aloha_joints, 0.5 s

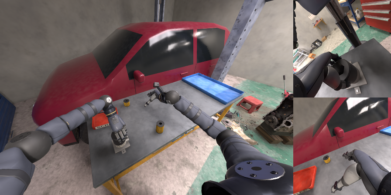R joints 31 45 -26 110 34 -61 86, 623 -230 220, 39 60 -70, 84 -54 0, 96, tips 15 -12 123, 21 106 124, 4 106 125, -13 107 122, -28 104 102. L joints 76 7 -90 55 113 -96 -114, 504 15 104, 0 1 -100, 95 30 0, 70, tips 15 -7 125, 21 -91 125, 3 -92 125, -13 -85 121, -27 -84 111. Torso joints 782. Base. Camera 131 -32 656, 73 -29 -62, -36 -93 0
[1.332, 0.129, -1.577, 0.965, 1.977, -1.680, -1.997, 0.73, 0.015, -0.007, 0.125, 0.021, -0.091, 0.125, 0.003, -0.092, 0.125, -0.013, -0.085, 0.121, -0.027, -0.084, 0.111, 0.539, 0.793, -0.461, 1.923, 0.586, -1.068, 1.501, 1.00, 0.015, -0.012, 0.123, 0.021, 0.106, 0.124, 0.004, 0.106, 0.125, -0.013, 0.107, 0.122, -0.028, 0.104, 0.102, 0.782, 0.000, 0.000, 0.000]

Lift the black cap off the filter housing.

[1.299, 0.477, -1.582, 1.468, 1.878, -1.004, -1.005, 0.57, 0.019, -0.060, 0.109, 0.020, -0.060, 0.122, 0.004, -0.073, 0.122, -0.012, -0.081, 0.121, -0.028, -0.087, 0.109, 0.536, 0.794, -0.461, 1.919, 0.585, -1.063, 1.500, 1.00, 0.015, -0.012, 0.123, 0.021, 0.106, 0.124, 0.004, 0.106, 0.125, -0.013, 0.107, 0.122, -0.028, 0.104, 0.102, 0.783, 0.000, 0.000, -0.001]
